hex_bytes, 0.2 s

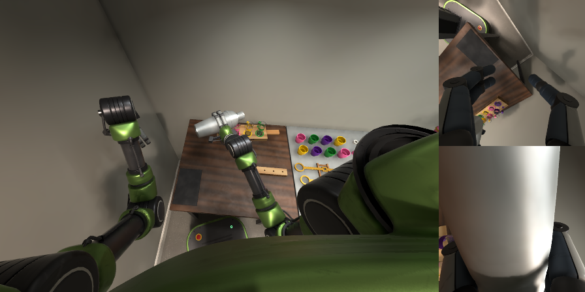R -15 594 502, -41 0 91, 0 -100 0, 35, tips 0 -36 143, 12 16 143, -12 17 143. L -325 563 365, 0 100 0, -66 0 75, 56, tips 0 37 146, 12 -35 146, -12 -35 146. Base. Head -15 60. Camera 885, 0 87 50, 100 0 0

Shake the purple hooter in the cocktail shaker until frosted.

1687FD7287F24BD7F9D6A80080080080080080080080080080C8058028037F98008E7800800800800800800800800800800800800800800
